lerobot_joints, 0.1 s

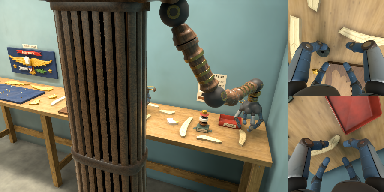R joints 78 26 -53 75 21 -91 48, 524 -654 932, 0 0 -100, 25 -97 0, 72, tips 0 -46 179, 46 0 179, 0 45 179, -46 0 179. L joints -25 2 9 97 0 -100 70, 534 110 933, -1 1 -100, -58 -81 0, 89, tips 0 57 179, 51 0 179, 0 -51 179, -52 0 179. Torso joints 658. Base. Camera -899 -510 1664, 85 35 -38, 38 -92 0
{"right_j1.pos": 77.6, "right_j2.pos": 26.2, "right_j3.pos": -52.8, "right_j4.pos": 75.0, "right_j5.pos": 20.6, "right_j6.pos": -91.3, "right_j7.pos": 48.3, "right_grip.pos": 37, "right_thumb_x.pos": 0.0, "right_thumb_y.pos": -45.9, "right_thumb_z.pos": 178.7, "right_index_x.pos": 45.7, "right_index_y.pos": 0.0, "right_index_z.pos": 178.9, "right_middle_x.pos": 0.0, "right_middle_y.pos": 45.3, "right_middle_z.pos": 178.9, "right_ring_x.pos": -45.7, "right_ring_y.pos": 0.0, "right_ring_z.pos": 179.0, "left_j1.pos": -24.8, "left_j2.pos": 2.1, "left_j3.pos": 9.1, "left_j4.pos": 97.3, "left_j5.pos": -0.5, "left_j6.pos": -99.7, "left_j7.pos": 70.0, "left_grip.pos": 45, "left_thumb_x.pos": 0.0, "left_thumb_y.pos": 56.7, "left_thumb_z.pos": 179.0, "left_index_x.pos": 51.3, "left_index_y.pos": 0.0, "left_index_z.pos": 179.1, "left_middle_x.pos": 0.0, "left_middle_y.pos": -51.5, "left_middle_z.pos": 179.1, "left_ring_x.pos": -51.7, "left_ring_y.pos": 0.0, "left_ring_z.pos": 179.1, "t1.pos": 658.1, "forward.pos": 0.0, "left.pos": 0.0, "turn_left.pos": 0.0}

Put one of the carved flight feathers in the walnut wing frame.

{"right_j1.pos": 76.5, "right_j2.pos": 23.8, "right_j3.pos": -48.8, "right_j4.pos": 76.4, "right_j5.pos": 17.7, "right_j6.pos": -92.4, "right_j7.pos": 62.1, "right_grip.pos": 37, "right_thumb_x.pos": 0.0, "right_thumb_y.pos": -46.1, "right_thumb_z.pos": 178.7, "right_index_x.pos": 46.0, "right_index_y.pos": 0.0, "right_index_z.pos": 179.0, "right_middle_x.pos": 0.0, "right_middle_y.pos": 45.7, "right_middle_z.pos": 179.0, "right_ring_x.pos": -46.3, "right_ring_y.pos": 0.0, "right_ring_z.pos": 179.0, "left_j1.pos": -27.2, "left_j2.pos": 7.6, "left_j3.pos": 6.7, "left_j4.pos": 90.7, "left_j5.pos": -1.0, "left_j6.pos": -98.1, "left_j7.pos": 75.2, "left_grip.pos": 43, "left_thumb_x.pos": 0.0, "left_thumb_y.pos": 55.1, "left_thumb_z.pos": 178.5, "left_index_x.pos": 48.2, "left_index_y.pos": 0.0, "left_index_z.pos": 178.7, "left_middle_x.pos": 0.0, "left_middle_y.pos": -48.4, "left_middle_z.pos": 178.6, "left_ring_x.pos": -48.6, "left_ring_y.pos": 0.0, "left_ring_z.pos": 178.6, "t1.pos": 658.0, "forward.pos": 0.1, "left.pos": -0.1, "turn_left.pos": 0.0}
